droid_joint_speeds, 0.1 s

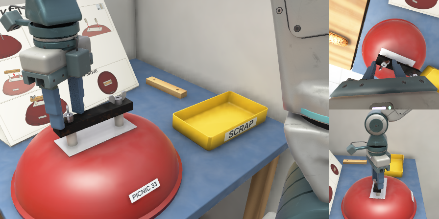R joints -18 13 -13 116 4 52 156, 472 44 150, -1 1 -100, 43 -90 -1, 46. Torso joints 451. Base. Camera 50 234 408, 62 -61 -49, -70 -72 2

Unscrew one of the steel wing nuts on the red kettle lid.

[-0.14, 0.02, -0.12, -0.01, -0.06, 0.01, 0.80, 0.58, 0.000, 0.000, 0.000, 0.00]
